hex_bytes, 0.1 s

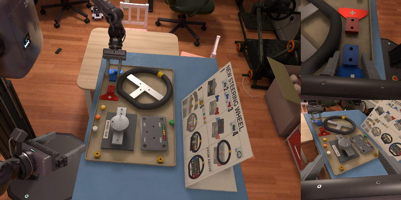R -189 658 396, 54 41 73, 84 -25 -48, 110. L -113 896 936, -3 68 -73, -100 0 4, 42. Base. Camera 919, 6 75 66, 100 -8 0

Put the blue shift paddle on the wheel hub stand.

8008008008008008000007FD80680A800800800FFF800800800
